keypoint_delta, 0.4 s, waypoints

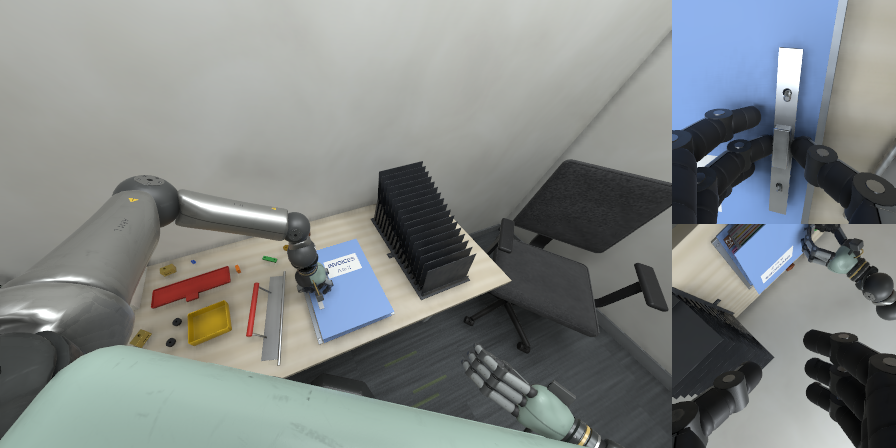R 309 556 90, -56 26 79, -71 -64 -29, 32, tips 0 -26 145, 23 23 147, 0 24 147, -23 24 146. L -72 727 323, 7 100 3, -94 8 -34, 10, tips 0 14 145, 23 -26 146, 0 -14 147, -23 -30 147. Base. Head 10 50. Camera 796, 0 77 64, 100 0 0

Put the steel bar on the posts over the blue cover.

R500500500503503501497497499t500500500i500500500m500500500r500500500 L500501500495500497505499501t500503499i500495500m500498500r500495500 B500500500
